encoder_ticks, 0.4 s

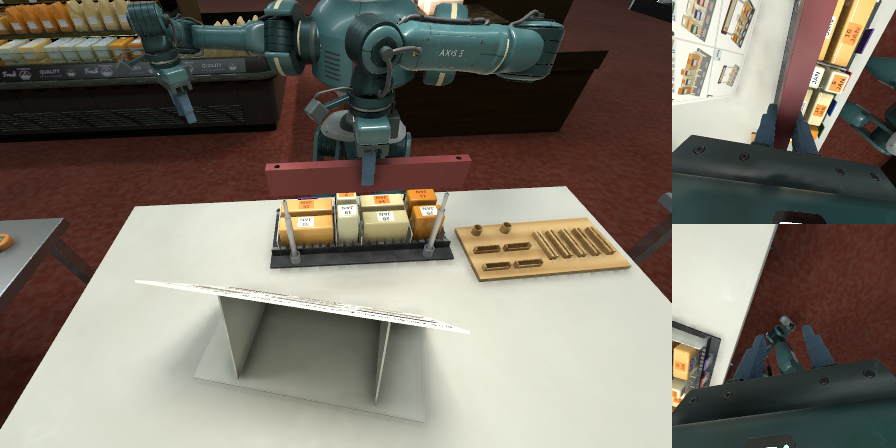R joints 116 95 -95 122 -80 109 -115, 300 -422 231, 0 1 -100, -59 -81 -1, 49. L joints 105 21 -90 78 103 -99 -17, 508 81 263, 0 1 -100, -97 -25 0, 20. Torso joints 418. Base. Camera 947 125 595, -67 -16 -73, -21 98 -2
3367,3134,972,3437,1137,3288,736,49,3246,2286,1028,2937,3216,919,1854,20,418,0,0,2048

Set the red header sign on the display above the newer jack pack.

3367,3135,972,3438,1137,3287,736,49,3238,2290,1024,2947,3210,933,1857,14,418,0,0,2048
